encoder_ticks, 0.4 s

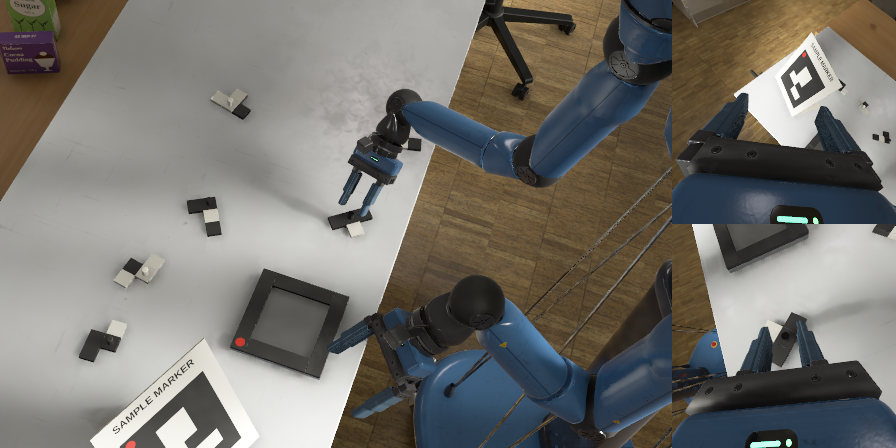R joints 46 5 70 46 -86 73, 431 -351 46, 44 58 -69, 79 -61 0, 36. L joints -20 2 137 -26 -95 -158, 513 163 388, 74 20 -64, 26 -97 0, 94. Torso joints 831. Base. Camera 673 672 1662, -11 -51 -85, -99 8 8
2574,2104,2848,2573,1068,2882,36,1822,2075,3610,1750,969,247,94,831,0,0,2048

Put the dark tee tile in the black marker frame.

2560,2114,2797,2580,1105,2863,28,1822,2074,3611,1750,969,247,94,831,0,0,2048
